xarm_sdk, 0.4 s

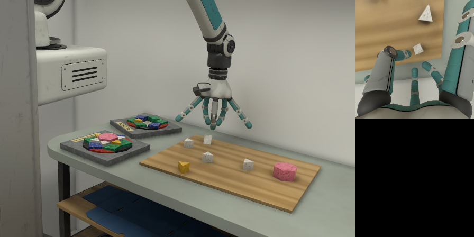R 673 -182 80, 0 0 -100, 96 28 0, 37, tips 0 -27 147, 112 -37 129, 16 22 147, -15 22 146, -113 -36 129. Base. Camera -445 -509 416, 89 36 -27, 39 -92 7
arm.set_servo_cartesian([673.0, -182.0, 80.0, 179.8, 0.0, 106.0])
arm.set_gripper_position(200)
arm.move_thumb(0.0, -26.6, 146.6)
arm.move_index(112.5, -36.7, 129.5)
arm.move_middle(15.8, 21.5, 146.7)
arm.move_ring(-15.2, 21.8, 146.2)
arm.move_little(-112.7, -36.4, 129.4)
base.move(0.0, 0.0, 0.0)

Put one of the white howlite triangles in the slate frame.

arm.set_servo_cartesian([672.9, -181.3, 80.0, 179.8, -0.1, 146.2])
arm.set_gripper_position(201)
arm.move_thumb(0.0, -26.5, 146.7)
arm.move_index(112.7, -36.9, 129.4)
arm.move_middle(15.8, 21.7, 146.7)
arm.move_ring(-15.4, 21.8, 146.1)
arm.move_little(-112.8, -36.3, 129.3)
base.move(-0.3, -0.2, 0.0)
